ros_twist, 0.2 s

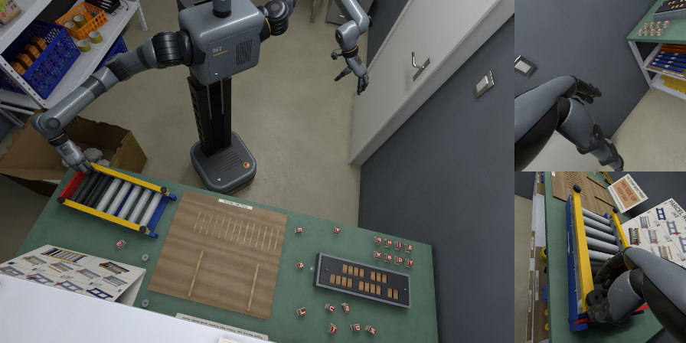R 81 -697 106, -1 0 -100, 100 9 -1, 37, tips 13 18 123, 26 70 125, 6 71 125, -13 41 66. L 399 440 324, 0 0 -100, -90 -43 0, 96, tips 17 13 122, 29 -106 123, 6 -107 125, -18 -107 121. Base. Camera 856 -433 1178, -32 30 -90, 53 84 9

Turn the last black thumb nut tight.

right_twist: {linear: {x: -0.037, y: 0.074, z: -0.002}, angular: {x: 0.00, y: 0.00, z: 0.00}}
right_gripper: {position: 0.032}
right_thumb: {thumb_x: 0.000, thumb_y: 0.000, thumb_z: 0.000}
right_index: {index_x: 0.000, index_y: 0.000, index_z: 0.000}
right_middle: {middle_x: 0.000, middle_y: 0.000, middle_z: 0.000}
right_ring: {ring_x: 0.000, ring_y: 0.000, ring_z: 0.000}
left_twist: {linear: {x: -0.004, y: 0.003, z: -0.001}, angular: {x: 0.00, y: 0.00, z: 0.00}}
left_gripper: {position: 0.096}
left_thumb: {thumb_x: 0.000, thumb_y: 0.000, thumb_z: 0.000}
left_index: {index_x: 0.000, index_y: 0.000, index_z: 0.000}
left_middle: {middle_x: 0.000, middle_y: 0.000, middle_z: 0.000}
left_ring: {ring_x: 0.000, ring_y: 0.000, ring_z: 0.000}
cmd_vel: {linear: {x: 0.000, y: 0.000}, angular: {z: 0.00}}
